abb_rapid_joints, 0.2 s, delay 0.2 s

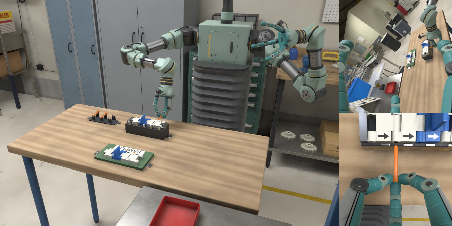R joints 75 47 -88 123 -155 100 -13, 487 -198 960, 36 1 -93, -46 -87 -18, 3, tips 0 -12 146, 11 6 146, -3 2 145. L joints 37 43 26 136 -103 98 -137, 377 221 1320, 49 -86 -12, -83 -42 -37, 142, tips 0 82 147, 71 -41 147, -71 -41 147. Torso joints 442. Base. Camera 1649 290 1571, -84 -33 -43, -36 93 -1
T_ROB_R: MoveAbsJ [75.0,46.9,-87.9,122.9,-154.6,99.7,-13.2], vmax, fine, tool0;
T_ROB_R: g_MoveTo 2.6;
T_ROB_R: Set_thumb [0.0,-12.2,145.7];
T_ROB_R: Set_index [10.5,6.5,145.6];
T_ROB_R: Set_middle [-2.9,1.5,144.6];
T_ROB_L: MoveAbsJ [37.1,43.1,25.8,135.5,-103.2,97.8,-137.2], vmax, fine, tool0;
T_ROB_L: g_MoveTo 142.1;
T_ROB_L: Set_thumb [0.0,82.0,146.6];
T_ROB_L: Set_index [71.1,-41.0,146.5];
T_ROB_L: Set_middle [-71.1,-41.0,146.5];
Set_torso [442.1];
Set_base [0.0,0.0,0.0];

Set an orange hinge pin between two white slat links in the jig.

T_ROB_R: MoveAbsJ [74.9,46.7,-87.8,122.0,-154.4,99.2,-13.6], vmax, fine, tool0;
T_ROB_R: g_MoveTo 0.0;
T_ROB_R: Set_thumb [0.0,-2.4,140.8];
T_ROB_R: Set_index [-0.5,-3.5,138.5];
T_ROB_R: Set_middle [3.8,-2.3,140.5];
Set_base [-0.1,-0.1,0.0];
